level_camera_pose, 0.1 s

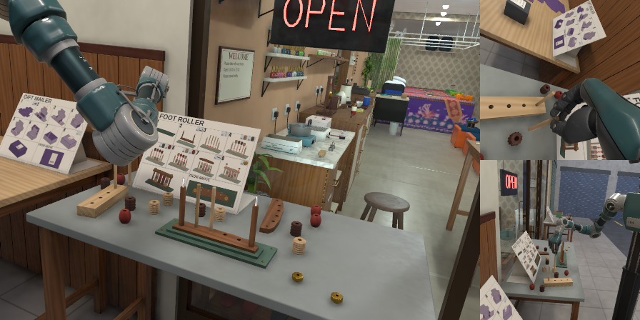R -315 290 1079, 0 100 1, -69 -1 72, 2, tips 15 37 124, 24 53 125, 6 54 125, -10 40 64, -21 39 58. Base. Camera 504, 3 28 96, 100 -9 0
R421572520500600501431499572002t500500500i500500500m500500500r500500500l500500500 B500500500

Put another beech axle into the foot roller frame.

R438574516501600502440499580000t500505499i499496499m500496499r500500497l501500498
